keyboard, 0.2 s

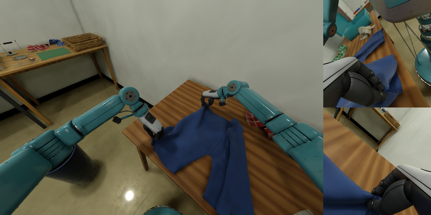R 267 504 505, -2 100 2, -60 -3 80, 0, tips 15 36 124, 21 49 125, 5 51 125. L -35 468 267, 0 100 0, -90 0 44, 0, tips 14 -39 125, 21 -53 125, 5 -54 125. Base. Head -6 46. Camera 552, 0 72 70, 100 0 0

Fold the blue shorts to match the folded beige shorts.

R> d5 r19 s1 i1 j1 L> d7 r33 s8 l1
